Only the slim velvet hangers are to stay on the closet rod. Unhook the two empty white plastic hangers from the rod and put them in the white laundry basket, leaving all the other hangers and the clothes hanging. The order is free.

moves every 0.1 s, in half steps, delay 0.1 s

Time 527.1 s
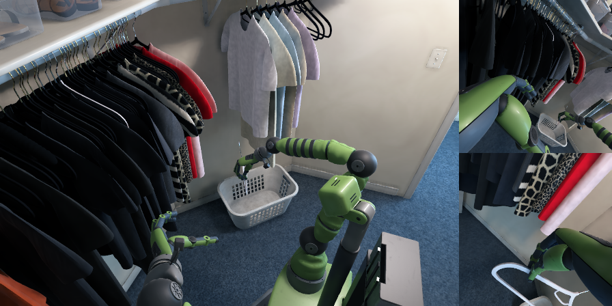C541 R508762501485599504402485513001t514531647i523546643m507549644e616691444 L471658358547553570583498445118t515527641i523390644m506390644e517697260

R502518500e500524500 L502520500e499522502
hold
hold
hold
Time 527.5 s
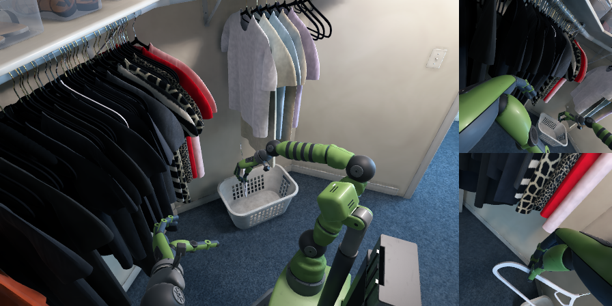C541 R508765501485599504402485513001t514532647i522547644m507549644e616696443 L471662358548553570583498445118t515527641i523390644m506390644e517702261

R500502500
R500506500 L500506500
R500516500e500516500 L500516500e500516500
R502534500e500534500 L500534500e500534500
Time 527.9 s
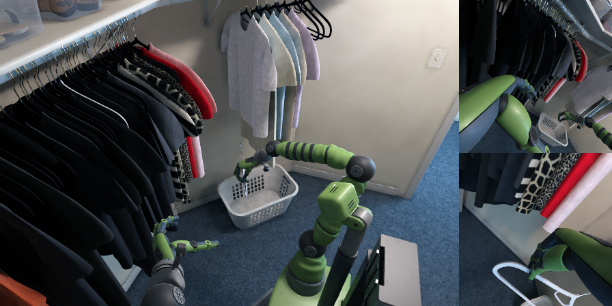C541 R508766501485599504402485513001t514532647i522547644m507549644e616696443 L471662358547553570583498445118t515527641i523390644m506390644e517702261

R502552500e500550500 L501552498e501552498
R502566500e499558502 L502568500e502562491
R500566500e499558502 L502568500e502562493
R500562498e498558500 L502564500e501560496
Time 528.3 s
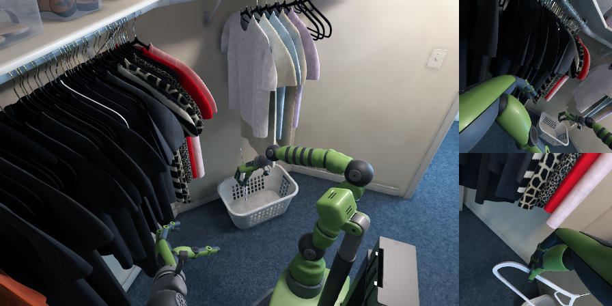C541 R508774501485599504402485513001t514532647i522547644m507549644e616702443 L471670358548553570583498445118t515527641i523390644m506390644e517708261

R500560498e500558500 L500558500e500558498
R500556500e500558500 L500556500e500558500
R502556500e500558500 L500556500e500558500
R500554500e500558500 L502556500e500558502
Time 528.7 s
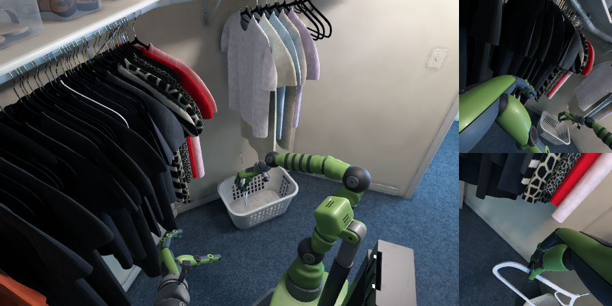C541 R508785501485599504402485513001t514532647i522547644m507549644e616713444 L471681358548553570583498445118t515527641i523390644m506390644e518719260

R502554500e500558500 L502554500e500558502
R500548500e501558498 L502548500e500554506
R500534500e501548498 L502534500e499544511
hold
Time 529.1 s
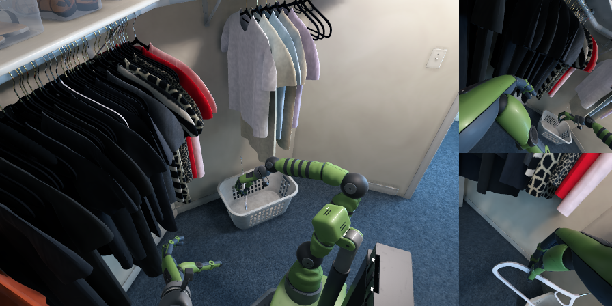C541 R508792501485599504402485513001t514532647i522547644m507549644e616722443 L471689358547553570583498445118t515527641i523390644m506390644e517728261

hold
R502502500
L500502498
hold
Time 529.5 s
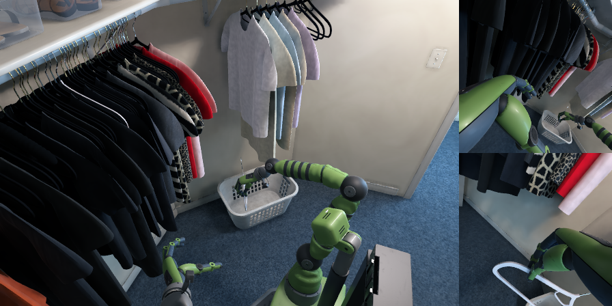C541 R508793501485599504402485513001t514532647i522547644m507549644e616723443 L471689358548553570583498445118t515527641i523390644m506390644e517729261

hold
hold
R495516520501504498500
R486534543503510497500
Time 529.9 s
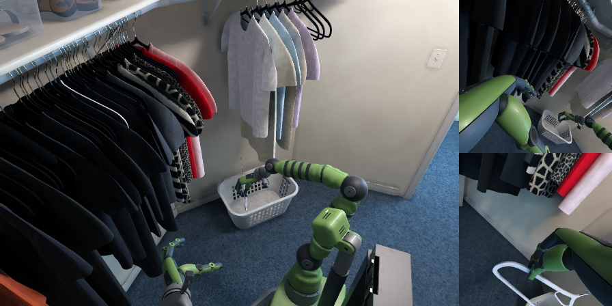C541 R508793501485599504402485513001t514532647i522547644m507549644e616723443 L471690358548553570583498445118t515527641i523390644m506390644e517729261

R475558572507518494500
R468576593508522492500
R465588606510526491500
R465596614510528491500
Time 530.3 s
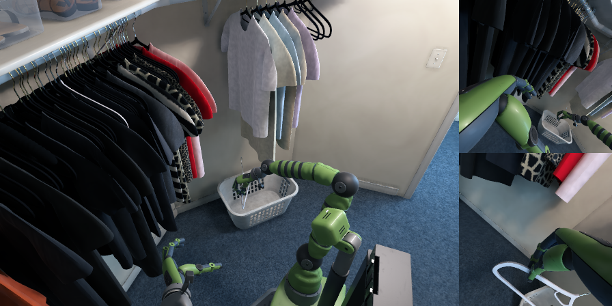C541 R503803514490599509403488522001t514532647i522547644m507549644e604721450 L471690358547553570583498445118t515527641i523390644m506390644e517729261

R465600614510528491500
R467602615510528491500
R469602615508526492500
R471604615508524492500
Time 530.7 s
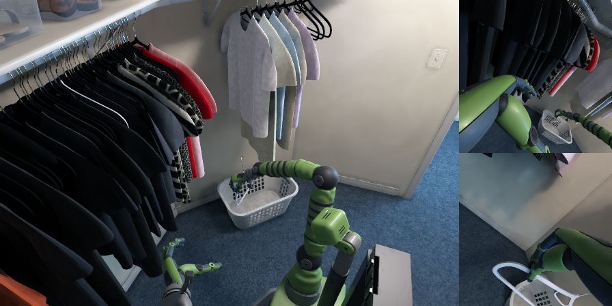C541 R498819532496599514407491536001t514532647i522547644m507549644e586722460 L471690358547553570583498445118t515527641i523390644m506390644e517729261

R477608613508524492500
R479610613508522492500
R484612609506522492500
R487614606504520493500
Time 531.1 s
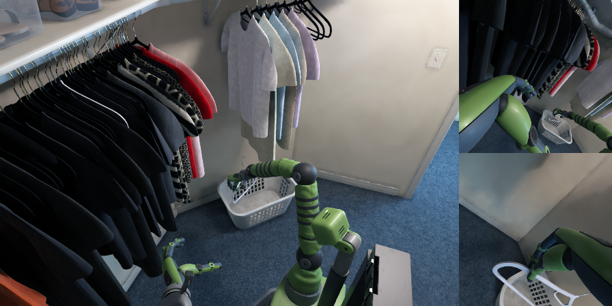C541 R495836549502598517412494547001t514532647i522547644m507549644e569728471 L471690358547553570583498445118t515527641i523390644m506390644e517729261

R491618603504518493500
R494620600502518493500
R498624598502516493500
R501626595500516494500
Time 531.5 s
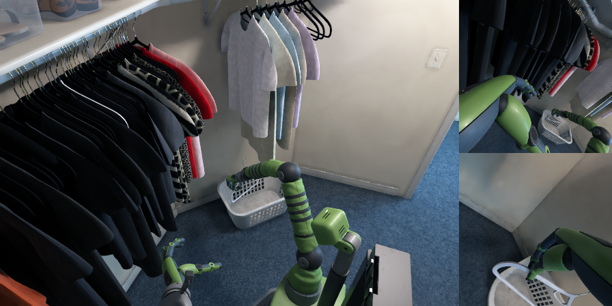C541 R493854565508598517416497555001t514532647i522547644m507549644e556740484 L471690358547553570583498445118t515527641i523390644m506390644e517729261

R504628590500514494500
R505630585500514494500
R508634581500512492500
R511636576498512492500
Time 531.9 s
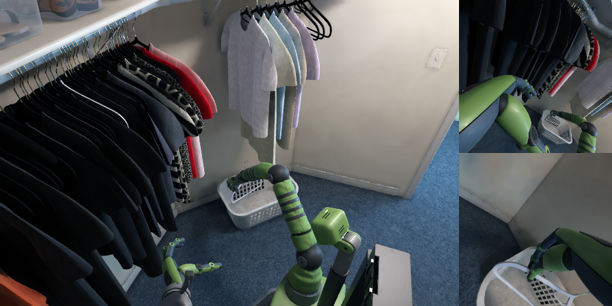C541 R494874579513598516421501561001t514532647i522547644m507549644e547756496 L471690358547553570583498445118t515527641i523390644m506390644e517729261

R513640569498510492500
R516642564496510493500
R517644558496508493500t502522497i499489495m498490495
R519646551496508491500
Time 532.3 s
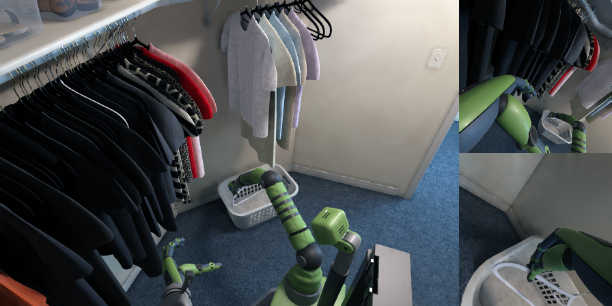C541 R496893588518598513424505565001t514532647i522547643m507549644e542771503 L471690358547553570583498445118t515527641i523390644m506390644e517729261

R519648545496508491500
R520648538496508491500i497491496m500491495
R520642530496506491500
R520634524496506493500
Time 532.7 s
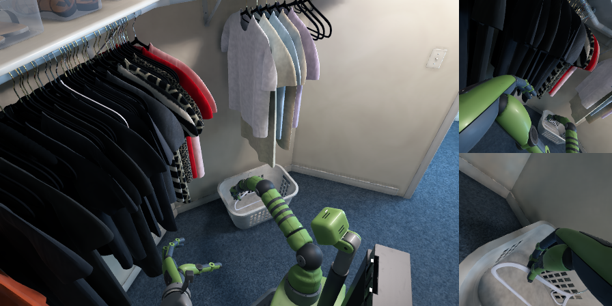C541 R499916595523597509427511568001t514532647i524546643m506549645e536793509 L471690358547553570583498445118t515527641i523390644m506390644e517729261

R518618516498504492500
R517606510499504494500
R514590507499504494500
R511576503
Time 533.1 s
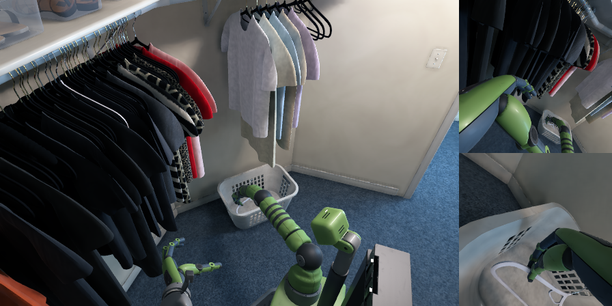C541 R503937597527596506430516569001t513532647i524547644m506549644e534819510 L471690358547553570583498445118t515527641i523390644m506390644e517729261

R508550500499502496500
hold
R502508500
Rt504522498i497489495
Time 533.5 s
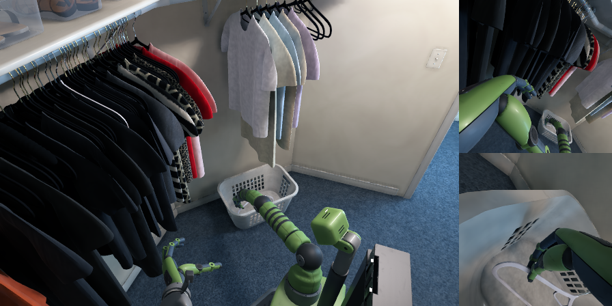C541 R504943597529596505431518570001t513532646i524547644m506549644e534826509 L471690358547553570583498445118t515527641i523390644m506390644e517729261

hold
hold
Rt502516498i497491496m499493497
Rt501505500i499497499m500498499
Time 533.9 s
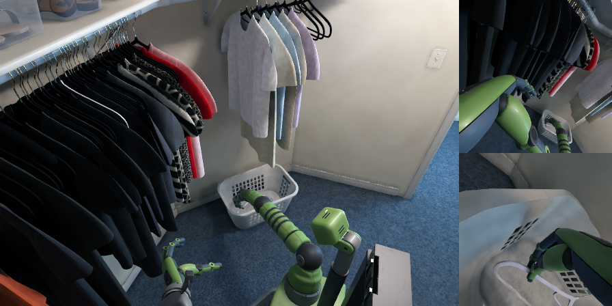C541 R504943598529595505431518570001t514532647i524547644m506549644e534827509 L471690358548553570583498445118t515527641i523390644m506390644e517729261

Rt500499500i500501500m500501500
Rt500499500
Rt500499500i500502500m500502500
Rt500498500i500502499m500502499
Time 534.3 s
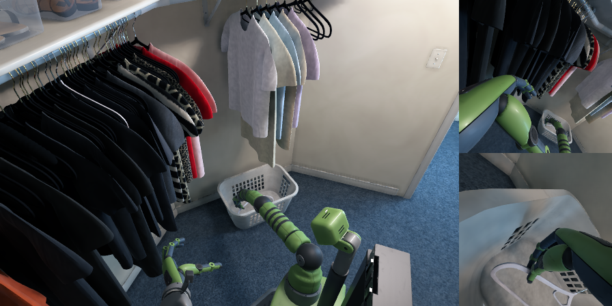C541 R504944598529596505431518570005t514530647i524548644m506551645e534827509 L471690358548553570583498445118t515527641i523390644m506390644e517729261

Rt500494500i500507499m500507499
Rt501487500i500514500m500512499
Rt501483500i499518500m500516500
Rt501485499i499516500m500513500
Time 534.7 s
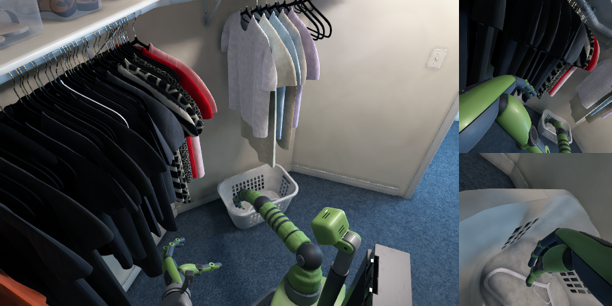C541 R504944598529596505431518570029t514518647i524562644m506563644e534827509 L471690358548553570583498445118t515527641i523390644m506390644e517729261

Rt500492499m500508500
Rt500498500i500504500
hold
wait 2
R498472499500500502500
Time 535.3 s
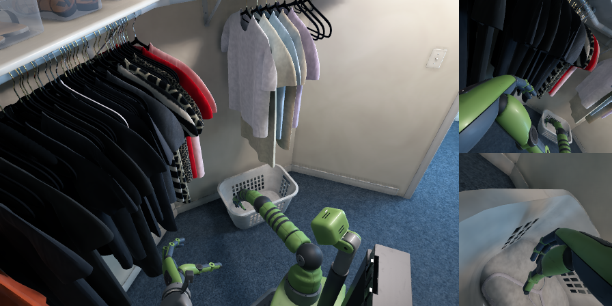C541 R504943598529596505431518570045t515511647i523571644m506571644e534827509 L471690358548553570583498445118t515527641i523390644m506390644e517729261

R493442498503498503500
R486402493504496507500
R483376488504496509500
R479360483504494509500
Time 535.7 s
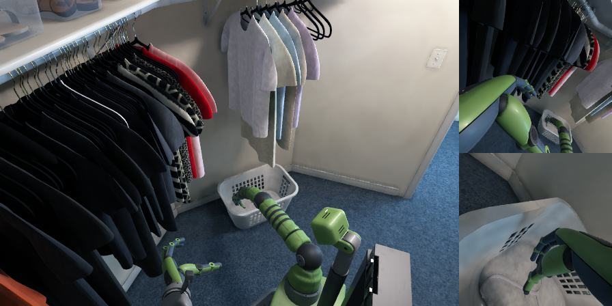C541 R502935597527596507430515569045t515511647i523571644m506571644e534819510 L471690358548553570583498445118t515527641i523390644m506390644e517729261

R478352477504494509500
R478350468506494509500
R480350462506494509500
R482352455506492509500
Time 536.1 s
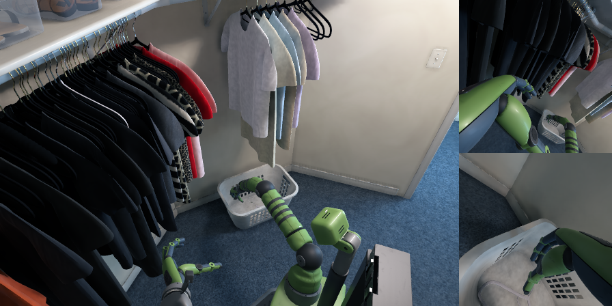C541 R499913594522597510427509568045t515511647i523571644m506571644e536796509 L471690358548553570583498445118t515527641i523390644m506390644e517729261

R483354451504492509500
R486356446504492507500
R485356440504492507500
R487360433504490507500
